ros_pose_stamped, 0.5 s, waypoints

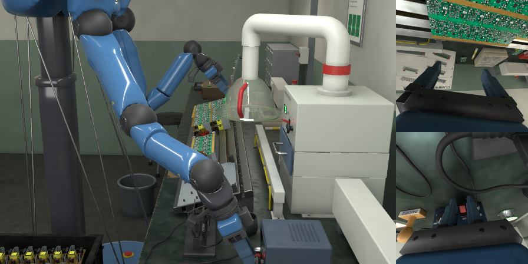R 537 -690 26, 45 0 -89, 1 100 0, 24. L 502 323 228, 64 16 -75, -6 98 16, 94. Base. Camera 452 -1659 608, -3 96 -28, 100 4 0
right_pose: {position: {x: 0.5373, y: -0.6900, z: 0.0257}, orientation: {x: 0.006, y: 0.973, z: 0.000, w: 0.231}}
right_gripper: {position: 0.0240}
left_pose: {position: {x: 0.5019, y: 0.3227, z: 0.2283}, orientation: {x: 0.000, y: 0.936, z: 0.087, w: 0.342}}
left_gripper: {position: 0.0940}
base: {forward: 0.0000, left: 0.0000, turn_left: 0.000}

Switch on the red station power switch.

right_pose: {position: {x: 0.5379, y: -0.6898, z: 0.0252}, orientation: {x: 0.006, y: 0.973, z: -0.001, w: 0.231}}
right_gripper: {position: 0.0110}
left_pose: {position: {x: 0.5018, y: 0.3226, z: 0.2282}, orientation: {x: 0.000, y: 0.936, z: 0.087, w: 0.342}}
base: {forward: 0.0000, left: 0.0001, turn_left: 0.000}
